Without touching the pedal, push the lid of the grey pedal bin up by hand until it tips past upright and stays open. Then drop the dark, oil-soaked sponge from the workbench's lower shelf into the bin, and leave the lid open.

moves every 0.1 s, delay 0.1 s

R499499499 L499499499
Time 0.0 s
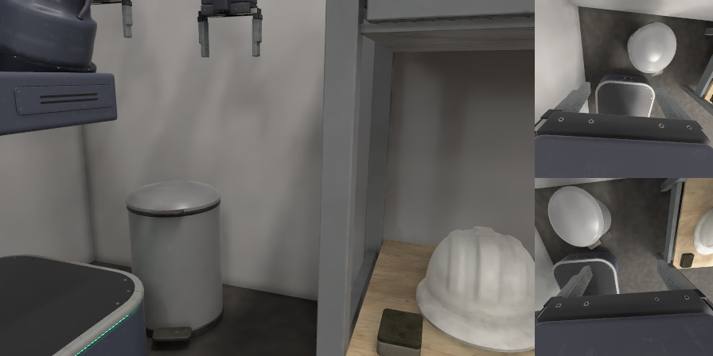C513 R480489494500600500594500465110e459380437 L400475537500600500594500465110e340382500

R498505500501499500500
R495515501502498501500
R491528502503496503500 L500500500
R487538503505494504500
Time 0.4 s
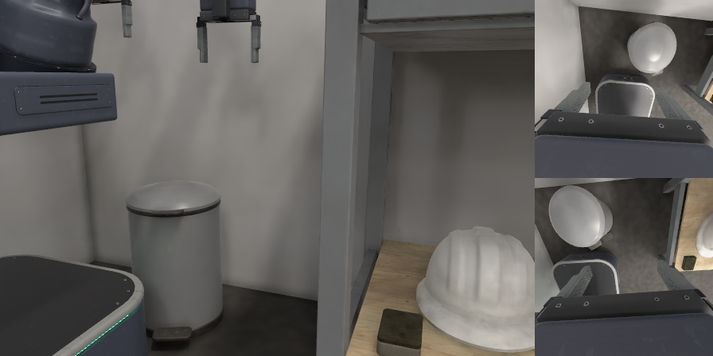C513 R479493494499600502594502467110e460381438 L400475537500600500594500465110e340382500

R485545503506493504500
R483549503507493504460
R482551502507493504460
R481551501508492504460
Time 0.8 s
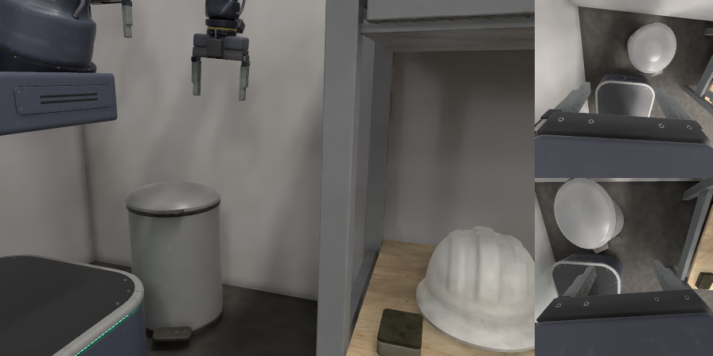C513 R473513496492599510597510477088e467387448 L400475537500600500594500465110e340382501

R480550499509492504460
R479548497510492504460
R478548495511491504460
R475548492512491504460
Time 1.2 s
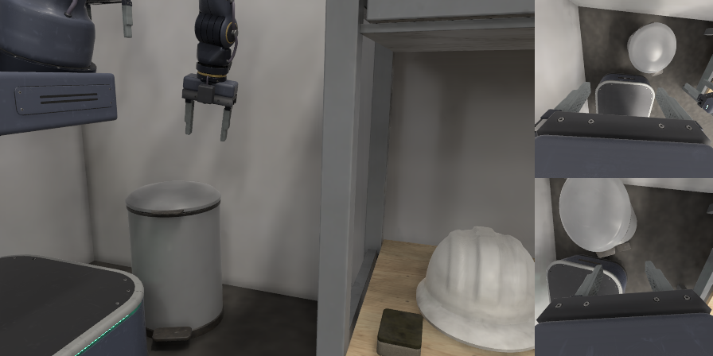C513 R464535495484596521598518491066e480402458 L400475537500600500594500465110e340382500

R474546489514492504460
R472543486516492504460
R471542485517492503470
R472541485518493502500
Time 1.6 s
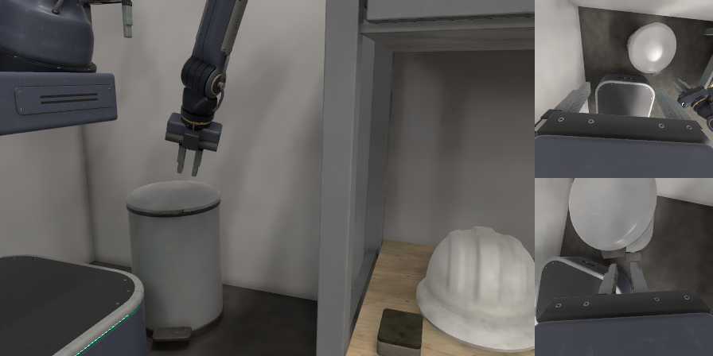C513 R453555490474589537597525507014e496427457 L400475537500600500594500465110e340382501

R476539487517495501500
R480536490516498500500
R485529495512499500500
R490522498509500499500
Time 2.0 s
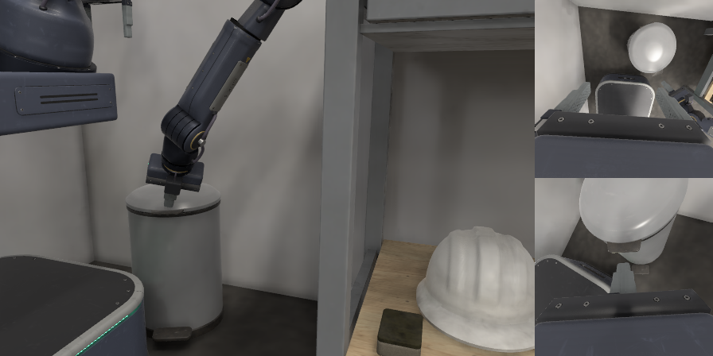C513 R444571486471578556596523519000e505458447 L400475537500600500594500465110e340382501

R495513500505501499500
R498505499
R499501499500500500500
hold
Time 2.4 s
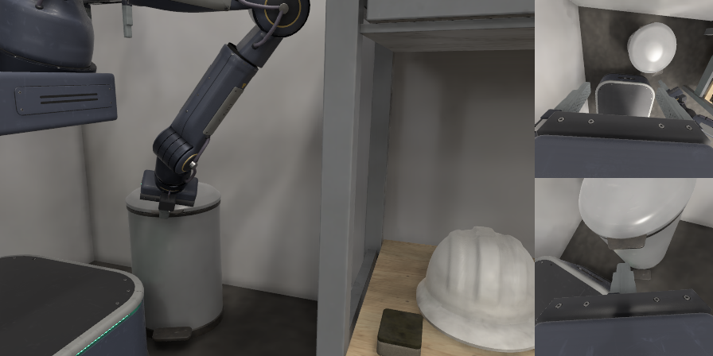C513 R442576486471574561596521520000e505470442 L400475537500600500594500465110e340382501

hold
R500505501500500499500
R499515504501501498500
R498522511503501498500
R497523519504502497500
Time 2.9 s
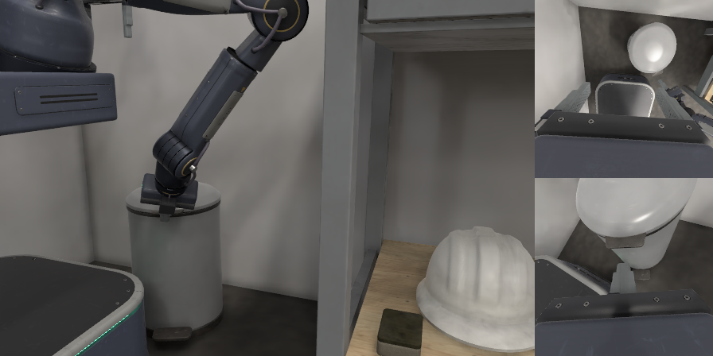C513 R442579486472574561596520520000e504473443 L400475537500600500594500465110e340382501

R497517523504502497500
R497508523504502498500
R499497519504501499500
R499489514
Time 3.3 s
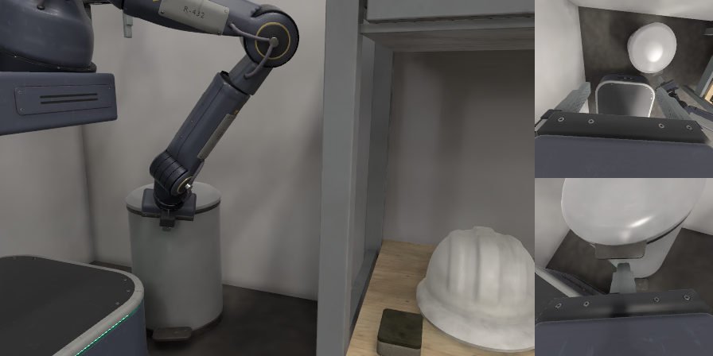C513 R441586495476571566597515518000e501482447 L400475537500600500594500465110e340382501

R499481508501500500500
R499474505
R499468504502500500500
R499463502501500501500
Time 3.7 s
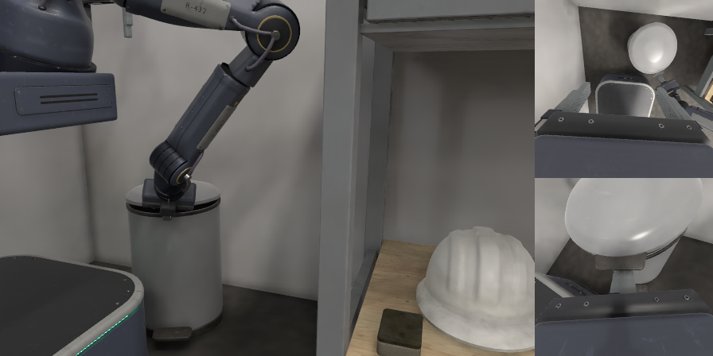C513 R440579498477570568597515518000e501477449 L401475537500600500594500465110e340382501

R499459503
R498454508501499501500 L499499499
R498452516
R498452522502499501500
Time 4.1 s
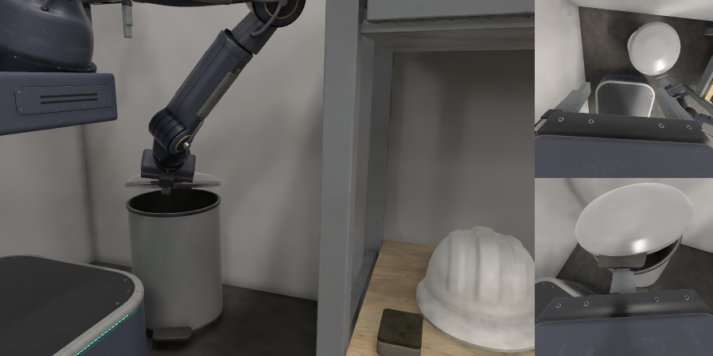C513 R440562501475569568597516519000e503462451 L400475537500600500594500465110e340382501

R497452528503500502500
R497452532503500502500
R496454536504499502500
R496460539504499502500
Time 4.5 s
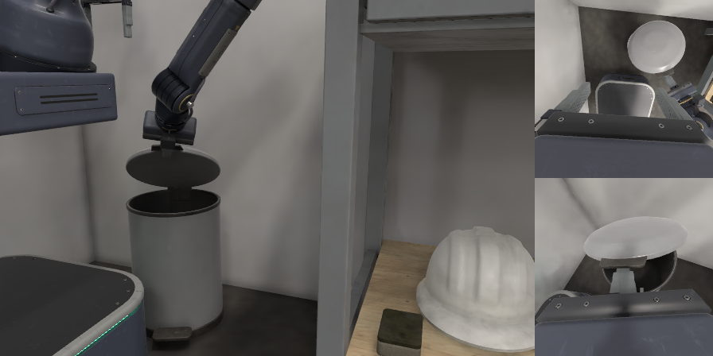C513 R439542512474566570596518520000e501442456 L400475537500600500594500465110e340382500

R496464544504499502500
R496468547505499502500
R496472550505499502500
R496478550504499502500
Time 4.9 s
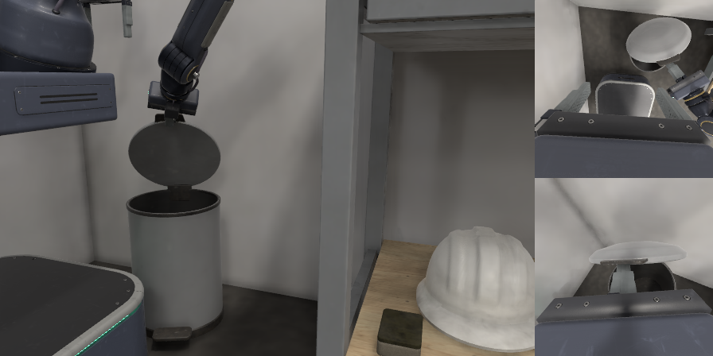C513 R438528527471562573596519522000e496430460 L400475537500600500594500465110e340382500

R496484547504500501500
R496488543504500501500
R497493536503500501500
R497496530502500501500
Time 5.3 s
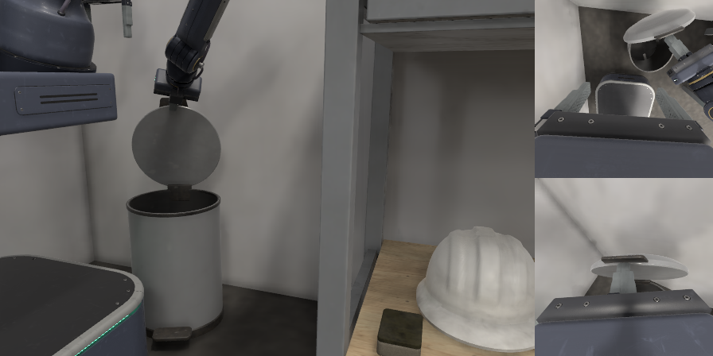C513 R436519550469556576595520524000e492429467 L400475537500600500594500465110e340382500

R498498523
R498500519501500500500
R498500515
R498499513502500501500
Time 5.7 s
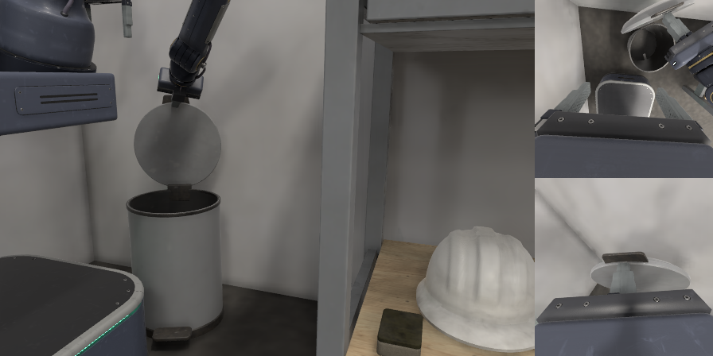C513 R435518561468555577595521525000e489431472 L400475537500600500594500465110e340382500

R499498509
hold
hold
hold
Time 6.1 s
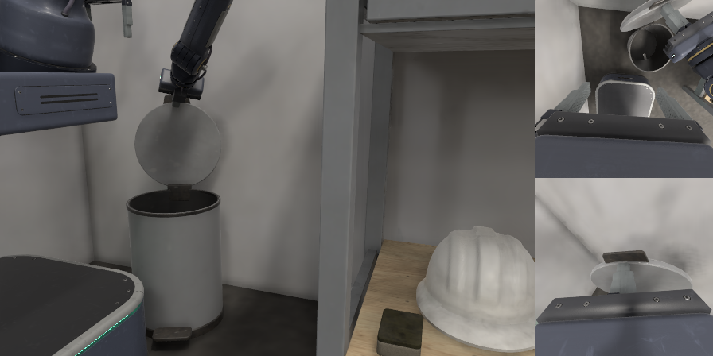C513 R435518565467553578594521525000e489434474 L400475537500600500594500465110e340382500

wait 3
R499499499
hold
hold
R500500499
R504503497499501499500
R508507494498502498500
R513511490497502498500
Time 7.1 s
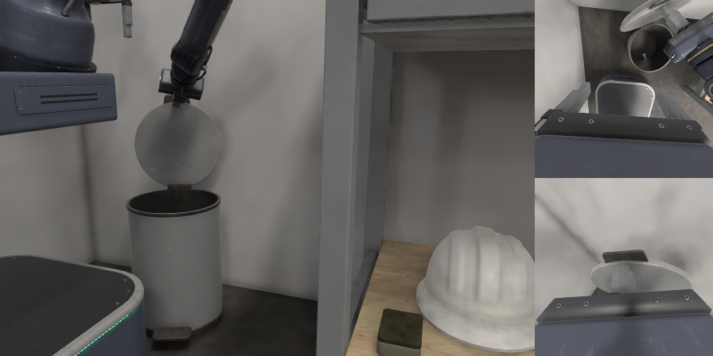C513 R436519565468554578595521524000e489434474 L400475537500600500594500465110e340382500

R518516486496503498500
R525522481495505496500
R531527477494506495514e506503493
R536530473492506495500e507504491
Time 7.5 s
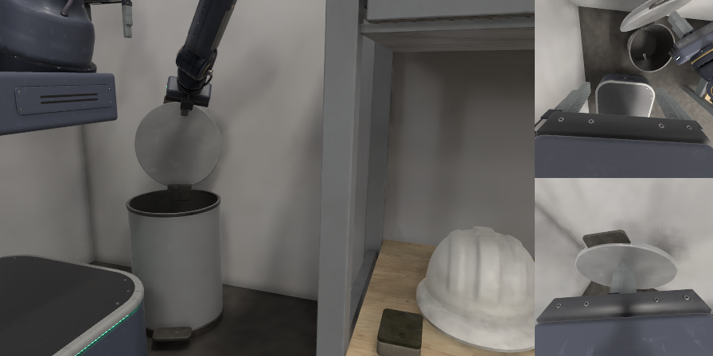C513 R443526559474559576597518519000e490433472 L400475537500600500594500465110e340382500

R538532471491506495540e505502493
R538532471491507494540
R538531471491507494540
R539531469489507494540
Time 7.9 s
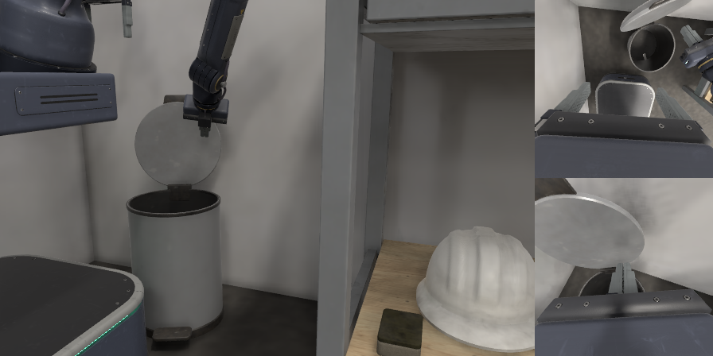C513 R459539547486570570599512508007e492434469 L400475537500600500594500465110e340382500

R540532467488507495540
R538529468488507495540
R538529467488507495537
R539528465486507495500
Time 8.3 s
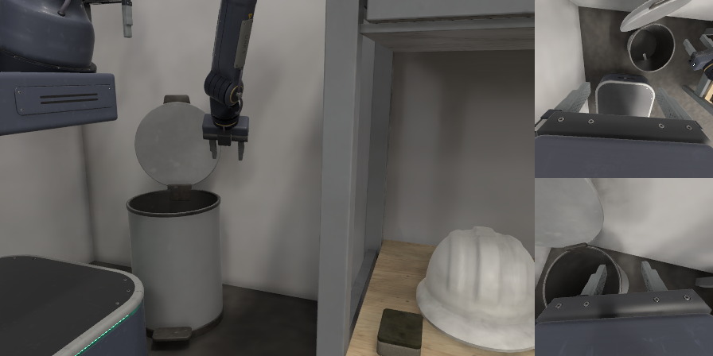C513 R474551536496579561600506498058e492435469 L400475537500600500594500465110e340382500

R540526465486507496500
R540523464485506496500
R539522463484506497500
R539520461484506497500
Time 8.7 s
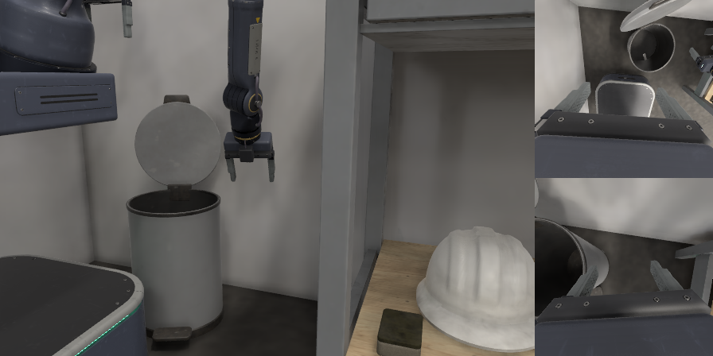C513 R493565519508591541599497487088e491436472 L400475537500600500594500465110e340382500

R540519460484506498500
R539516459484506499500
R539514457483506500500
R538511456484505501500
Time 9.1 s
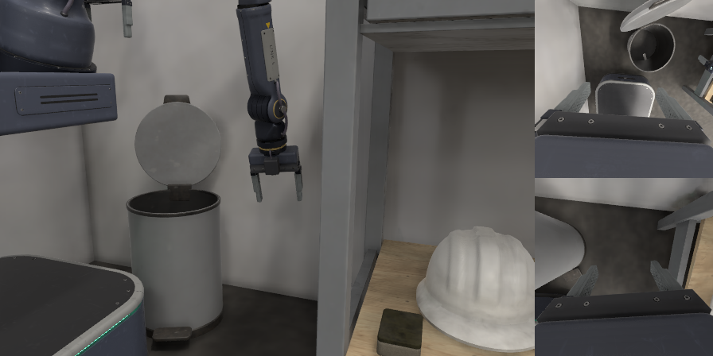C513 R510573503513597518597491480088e490440475 L400475537500600500594500465110e340382500

R536508455485505502500
R535506454485505503500
R534504453485504503500
R533502452486504503500
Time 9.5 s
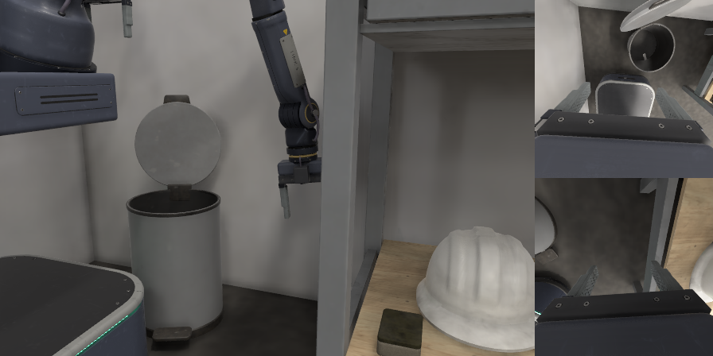C513 R526577484510599495596489475088e493447472 L400475537500600500594500465110e340382500

R531500451487504504500
R529499450489503504500
R527498449490503504500
R525498447490502504500
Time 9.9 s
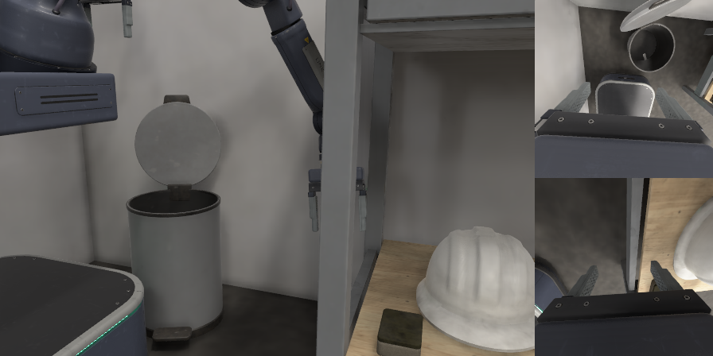C513 R539578464504597476595489472088e498454465 L400475537500600500594500465110e340382500

R521499448491502504500
R519501447493502503500
R517504448495501502500
R514508451496500502500
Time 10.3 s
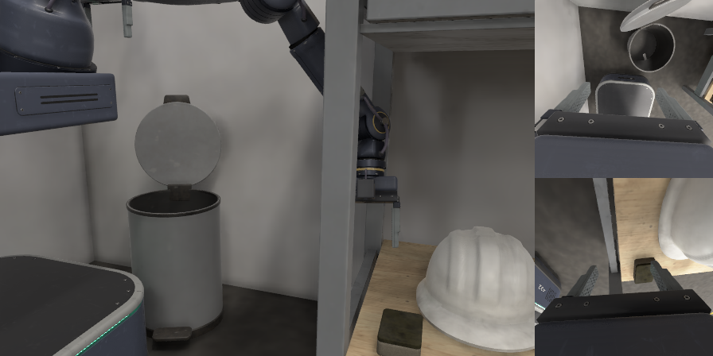C513 R549578441497593464595491470088e502463455 L400475537500600500594500465110e340382500

R509512459
R506511469499499500500
R503508479
R501504490
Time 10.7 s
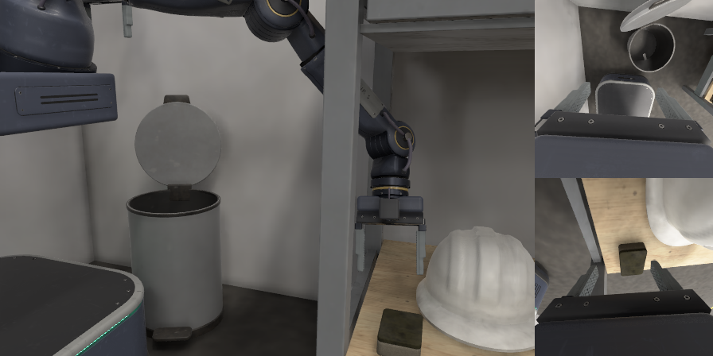C513 R554583423495592460595493470088e504471445 L400475537500600500594500465110e340382500

R500501497500500500500
hold
hold
hold
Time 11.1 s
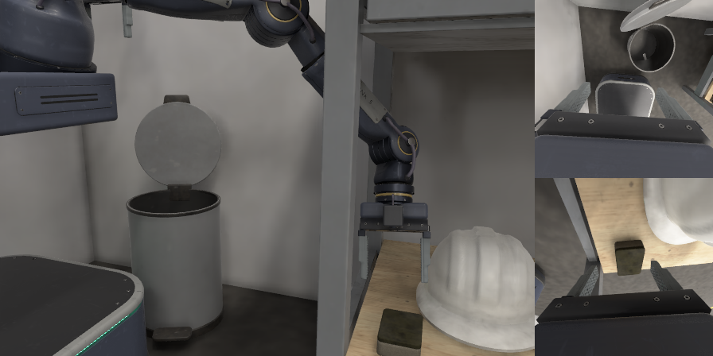C513 R554584421495592460595493471088e504473443 L400475537500600500594500465110e340382500

hold
hold
R500498501
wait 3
R500508493
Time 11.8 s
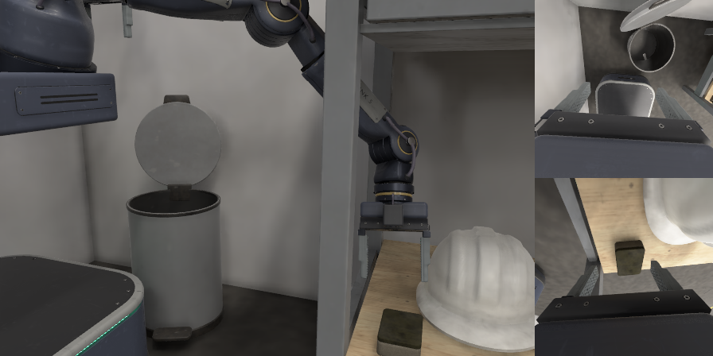C513 R555584421495592460595493471088e504473443 L400475537500600500594500465110e340382500

R501517486501499499500
R500525480502498499500
R500527478503498499500
R498525478503499499500
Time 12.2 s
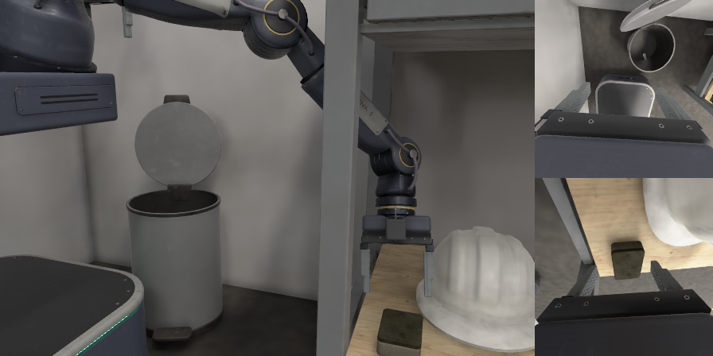C513 R555591416496592461596492472088e503480439 L400475537500600500594500465110e340382500

R498521479503499499500
R498517482503498499500
R498512487503499499500
R499506492
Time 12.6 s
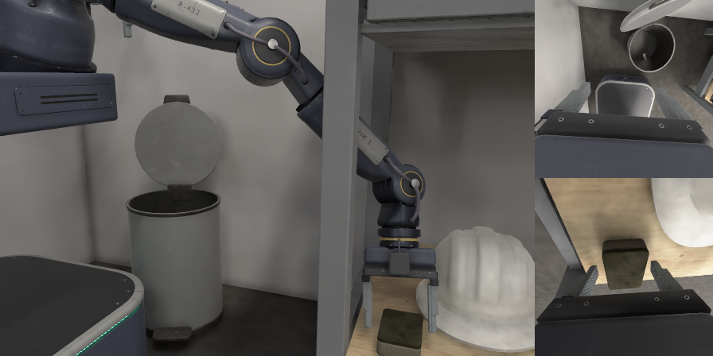C513 R554600408497594465596493474088e500490430 L400475537500600500594500465110e340382500

hold
hold
R499498500500499500460
R499498500500499500460
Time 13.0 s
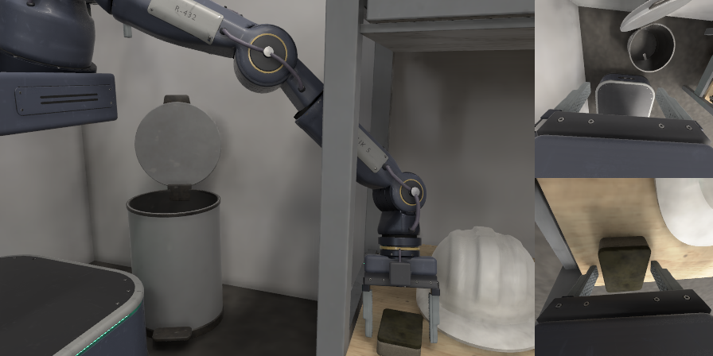C513 R554602406498594467596493473088e499492428 L400475537500600500594500465110e340382501

R500498500500500500460
hold
hold
R499499500500500499469
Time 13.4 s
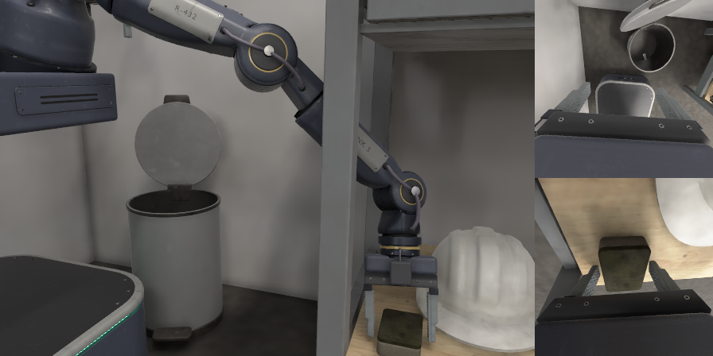C513 R554602406498594467596493474075e499492428 L400475537500600500594500465110e340382501

hold
hold
hold
hold
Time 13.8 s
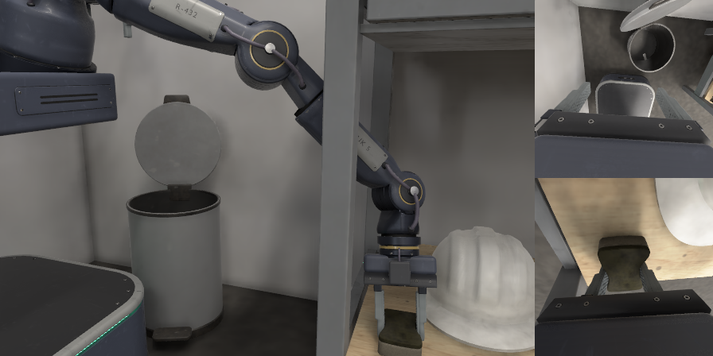C513 R554602406498594467596492474046e500491429 L400475537500600500594500465110e340382501

hold
hold
R498493504500499503500
R497486510499498506500
R495479517499497509500
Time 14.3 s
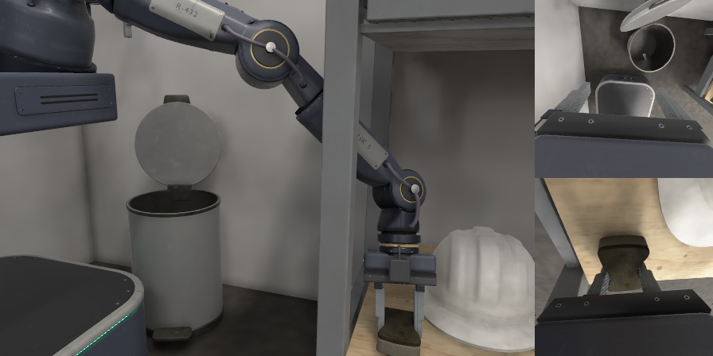C513 R554600407496594466597495475045e500491429 L400475537500600500594500465110e340382500

R492474523500496511500
R488473532501496512500
R485475541502495512500
R480478548504494512500
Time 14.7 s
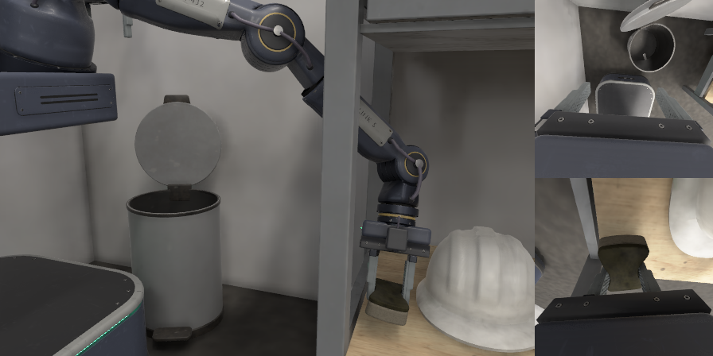C513 R550591419483592466598511481045e502484435 L400475537500600500594500465110e340382501

R476482549505494511500
R473485550505495510500
R472488550505495509500
R470489547505495508500
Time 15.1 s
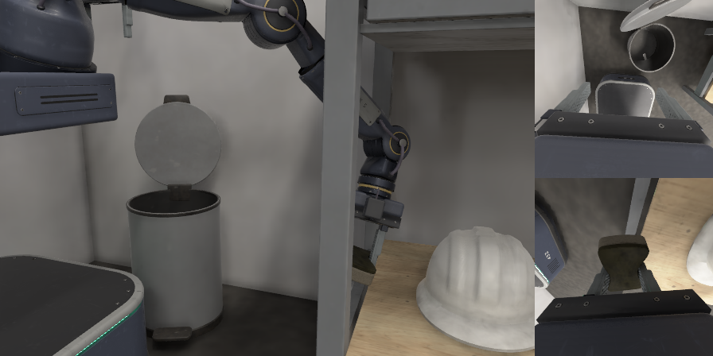C513 R540584440472591470596527490045e503474445 L400475537500600500594500465110e340382500

R468489547506496507500
R466488546507496506500
R465488544506496505500
R464488543506497504500e493477521
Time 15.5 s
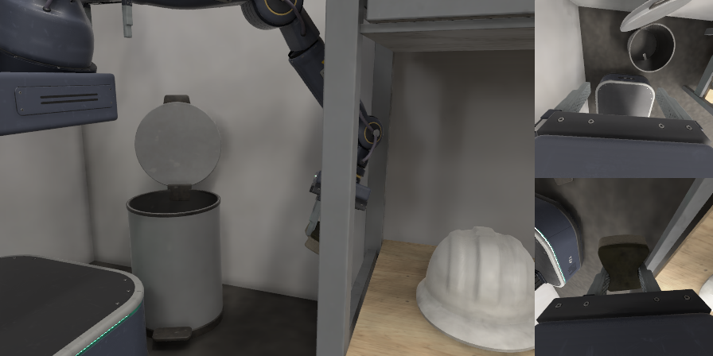C513 R526579459465590476593536500045e502466454 L400475537500600500594500465110e340382500

R463487541506497503500
R461486540506497503500
R460486538506497502500
R459486538507498501500
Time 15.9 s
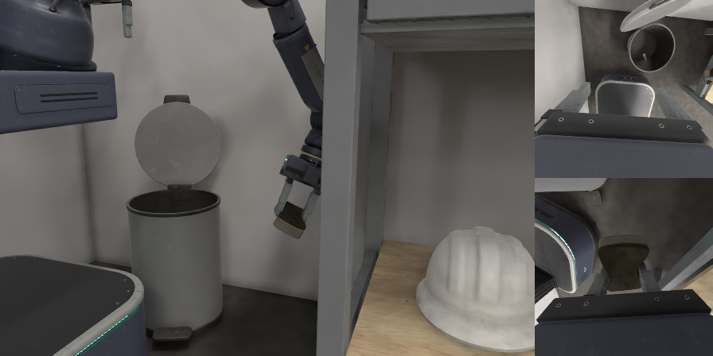C513 R510574477462591482591540507045e499456462 L400475537500600500594500465110e340381501

R458486537507498501500
R457486536506498501500
R456486536506498500500
R457488533506498499500
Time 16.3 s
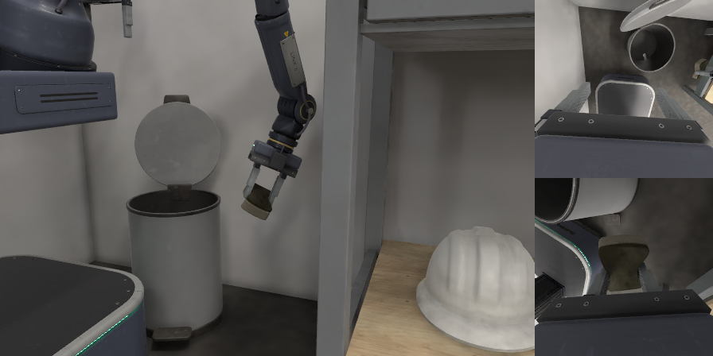C513 R492569493462592489591540514045e495446469 L400475537500600500594500465110e340381501

R454489533506499500500
R455492532505499500500
R453495533506499499500
R452499532506499498500
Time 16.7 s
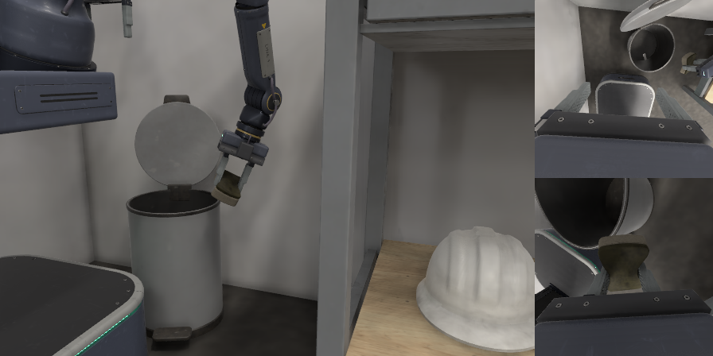C513 R473565507463593495591538519045e489440476 L400475537500600500594500465110e340381501

R454504529505499498500
R453511529505499498500
R455517527506499498500
R460520523505500498500
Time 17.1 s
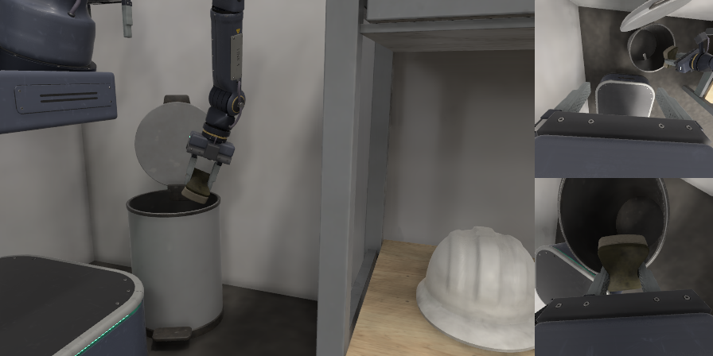C513 R453568519465594502592533523045e480440486 L400475537500600500594500465110e340381501

R466521519504500498500
R475517514503500498500
R484512509503500498500
R492506504
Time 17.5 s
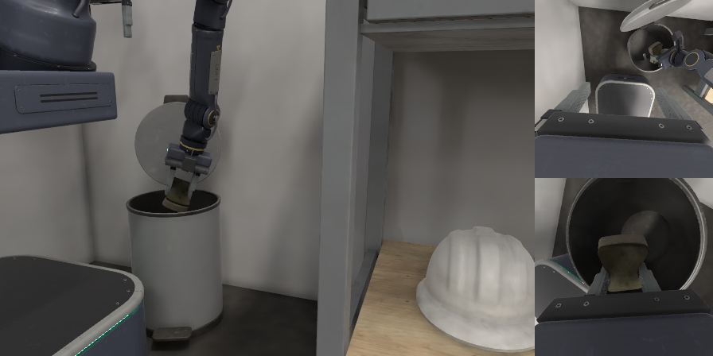C513 R440577527468595507592529525045e471448495 L400475537500600500594500465110e340381501

hold
hold
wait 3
R500500499
hold
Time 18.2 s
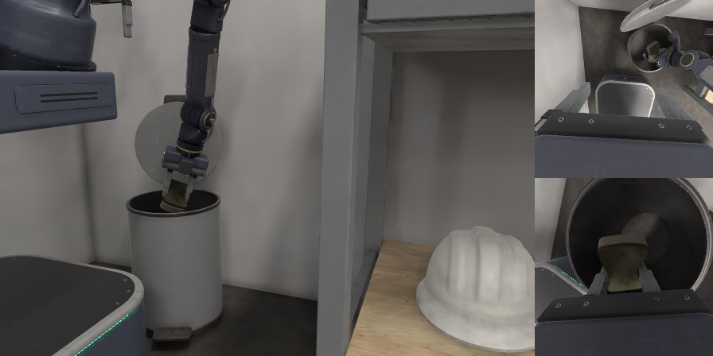C513 R439578527469595508593529525045e470449496 L400475537500600500594500465110e340381501

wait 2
R500499500500500500540
R500499500500500500540
R500499500500500500540
R499499499500500500540
R499499499500500500529
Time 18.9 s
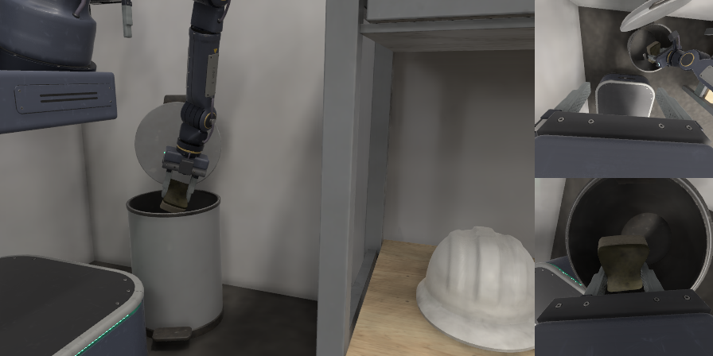C513 R439578527469595508593529525058e470450496 L400475537500600500594500465110e340381501

hold
hold
hold
R500495500
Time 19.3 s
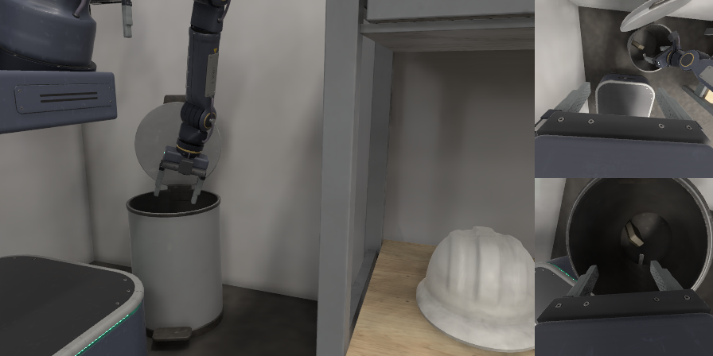C513 R439578527469595508592529525087e470449496 L400475537500600500594500465110e340381501

R500487501
R500477501
R500469501
R500465502500499500500
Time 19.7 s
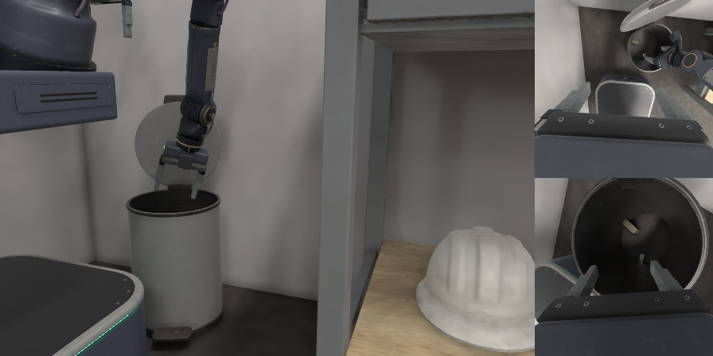C513 R439573527469595508593529525087e469445495 L400475537500600500594500465110e340381501

R500466502
R500472501
R500479500500500499500
R499487500
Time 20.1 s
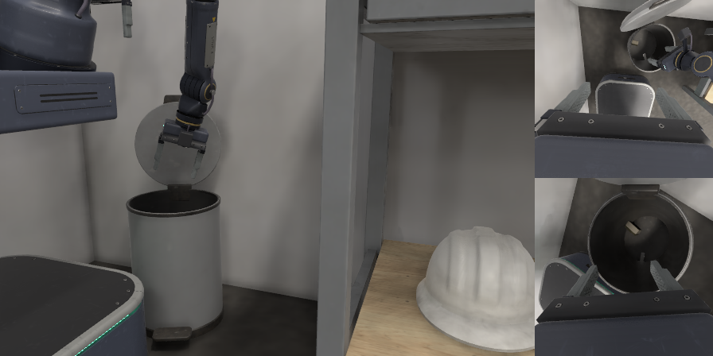C513 R439559528469595508592529526087e469432493 L400475537500600500594500465110e340381501

R500494500
hold
hold
hold
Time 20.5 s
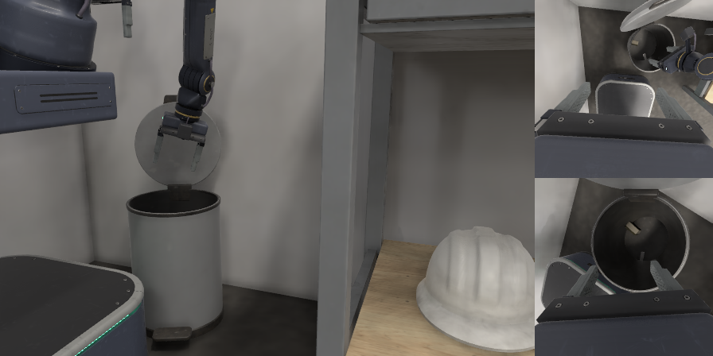C513 R439556528469595508593528526087e468429493 L400475537500600500594500465110e340381501

hold
hold
hold
hold
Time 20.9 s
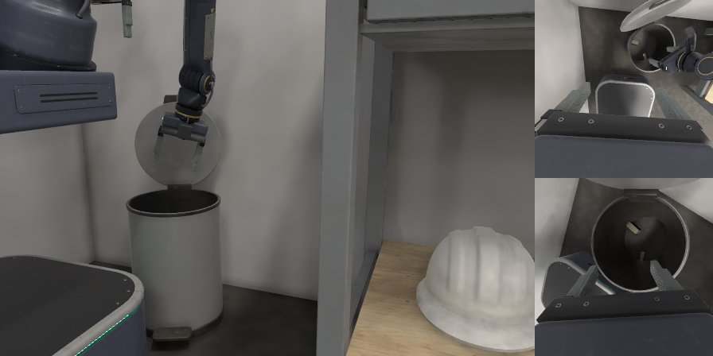C513 R440556528469595508593528526087e468429493 L400475537500600500594500465110e340381501

hold
hold
hold
hold
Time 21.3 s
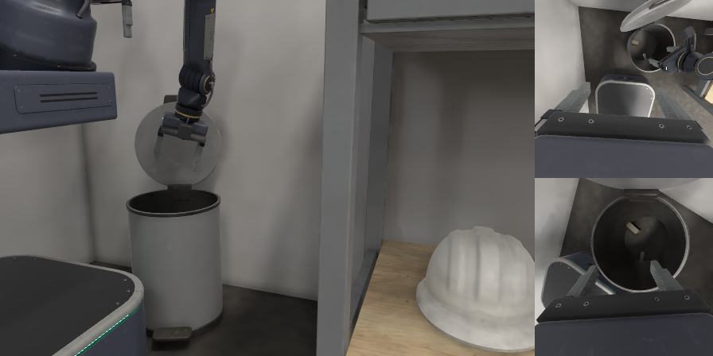C513 R440556528469595508593528526087e468429493 L400475537500600500594500465110e340381501

done
